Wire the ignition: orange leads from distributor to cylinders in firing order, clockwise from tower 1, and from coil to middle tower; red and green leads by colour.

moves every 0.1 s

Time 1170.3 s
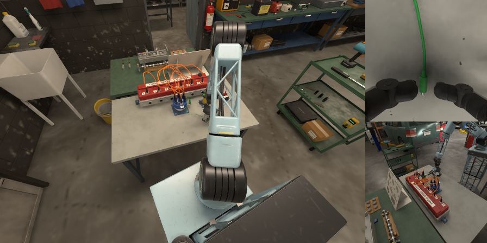C555 R548741429508600501565494576019t500477658i530625657m500520660r470625656e534563385

R500517500
R500514500
R500509500
R500506500
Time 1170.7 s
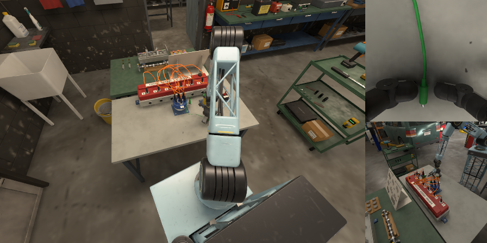C555 R548746429508600501565494576019t500478657i530625657m500520660r470625656e534568388

R500503500
hold
Rt500500502
Rt500499502
hold
Rt500502502m500496500
Rt500504501m500495500
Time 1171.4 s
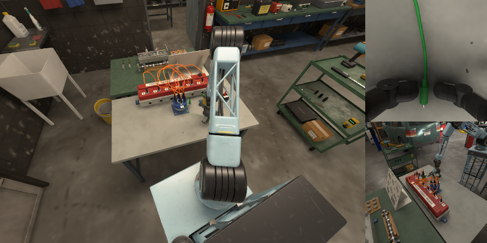C555 R548746429507600501565495576016t500479657i530625657m500518660r470625656e535568388

Rm500495500
Rt500503501m500495500
Rt500502501m500495500
Rt500502501m500495500
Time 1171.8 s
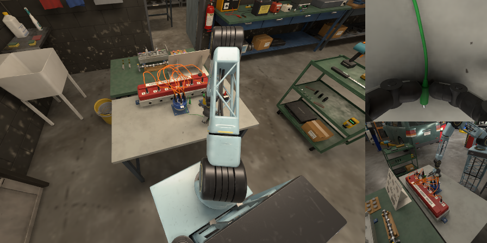C555 R548746429507600501565495576007t500483657i530625657m500513660r470625656e534568388

Rt500501500i500499501m500495498r500499501
Rt500508495i500495504m500484490r500494505
Rt500515491i500493506m500475482r500493506
Rt500517489i500492506m500473479r500493506
Rt500518490i500492506m500472480r500492506
